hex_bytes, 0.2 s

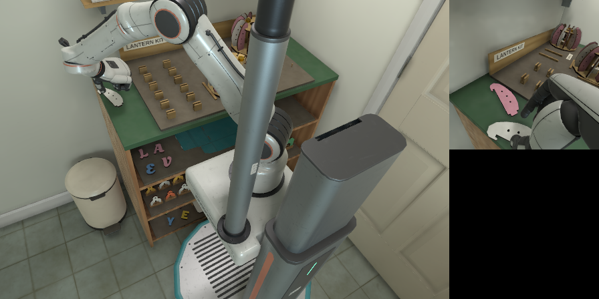R -393 780 980, -30 92 26, 70 3 71, 22, tips 21 36 177, 22 97 178, 9 61 105, -14 57 94, -31 55 84. Base. Camera 1699, 5 75 65, 100 -7 0

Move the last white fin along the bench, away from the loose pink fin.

7F581B857800800800D64800800800800800800800800800800800800800800800800800800
